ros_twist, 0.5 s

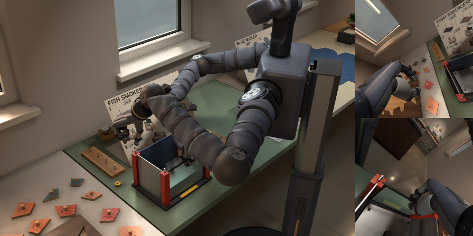R 309 211 154, 1 16 -99, -85 53 8, 1, tips 15 36 124, 23 50 126, 6 54 124, -10 43 56, -22 42 51. L 440 380 331, -1 0 -100, -99 17 1, 22, tips 15 -28 124, 24 -66 125, 7 -66 125, -10 -40 66, -22 -39 60. Base. Camera -74 1307 1062, 30 -79 -53, -94 -35 -1

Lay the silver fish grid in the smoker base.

right_twist: {linear: {x: 0.000, y: 0.000, z: 0.000}, angular: {x: 0.00, y: 0.00, z: 0.00}}
right_gripper: {position: 0.023}
right_thumb: {thumb_x: 0.001, thumb_y: -0.017, thumb_z: 0.000}
right_index: {index_x: -0.002, index_y: 0.023, index_z: -0.002}
right_middle: {middle_x: 0.000, middle_y: 0.019, middle_z: 0.002}
right_ring: {ring_x: 0.000, ring_y: -0.005, ring_z: 0.016}
right_little: {little_x: -0.001, little_y: -0.005, little_z: 0.009}
left_twist: {linear: {x: 0.000, y: 0.000, z: 0.000}, angular: {x: 0.00, y: 0.00, z: 0.00}}
left_gripper: {position: 0.022}
left_thumb: {thumb_x: 0.000, thumb_y: 0.000, thumb_z: 0.000}
left_index: {index_x: 0.000, index_y: 0.000, index_z: 0.000}
left_middle: {middle_x: 0.000, middle_y: 0.000, middle_z: 0.000}
left_ring: {ring_x: 0.000, ring_y: 0.000, ring_z: 0.000}
left_little: {little_x: 0.000, little_y: 0.000, little_z: 0.000}
cmd_vel: {linear: {x: 0.000, y: 0.000}, angular: {z: 0.000}}
